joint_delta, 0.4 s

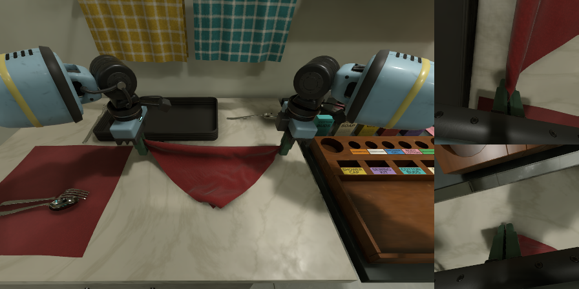R joints 129 35 -98 87 97 -83 -38, 582 -184 832, -1 7 -100, -100 1 1, 2. L joints 132 36 -101 88 -83 84 -39, 581 205 833, 0 0 -100, -100 -1 0, 2. Torso joints 304. Base. Head 0 45. Camera 227 0 1207, 71 0 -71, 0 -100 0

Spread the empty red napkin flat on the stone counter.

R501501500502499501502498 L497500499501497496501498 B500500500
